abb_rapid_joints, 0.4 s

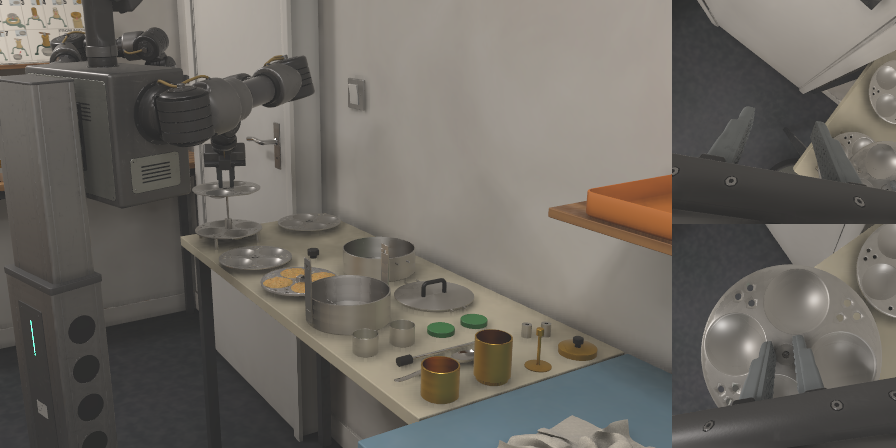R joints 97 -9 -101 93 -61 -14 -40, 485 154 967, 27 35 -90, 78 -63 0, 20. L joints 112 58 -98 117 -84 -8 -24, 540 394 1077, 42 6 -91, 14 -99 0, 60. Torso joints 751. Base. Camera -838 -1536 1455, 69 66 -28, 69 -72 -1
T_ROB_R: MoveAbsJ [96.7,-8.9,-100.9,93.1,-60.8,-14.2,-40.3], vmax, fine, tool0;
T_ROB_R: g_MoveTo 19.6;
T_ROB_L: MoveAbsJ [111.7,58.0,-98.2,116.8,-83.9,-8.1,-23.9], vmax, fine, tool0;
T_ROB_L: g_MoveTo 59.9;
Set_torso [751.4];
Set_base [0.0,0.0,0.0];

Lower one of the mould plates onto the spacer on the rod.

T_ROB_R: MoveAbsJ [95.6,-9.0,-101.7,92.8,-60.1,-15.2,-40.8], vmax, fine, tool0;
T_ROB_R: g_MoveTo 0.0;
T_ROB_L: MoveAbsJ [111.7,58.0,-98.2,116.8,-83.9,-8.1,-23.8], vmax, fine, tool0;
Set_base [0.1,0.0,0.0];
